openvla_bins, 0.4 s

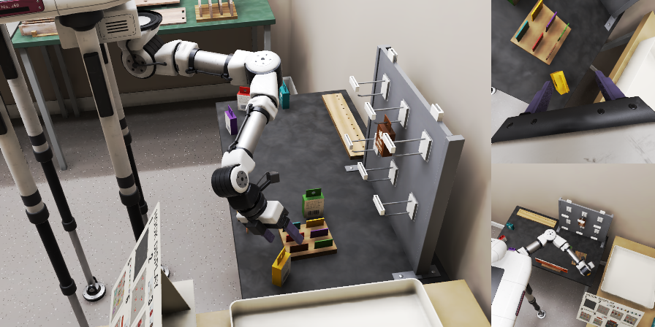R 92 180 1220, 57 63 53, 72 -6 -70, 80. Base. Camera 1769, -5 -78 -62

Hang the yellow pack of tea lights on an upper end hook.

122 131 133 151 178 144 186 128 128 128
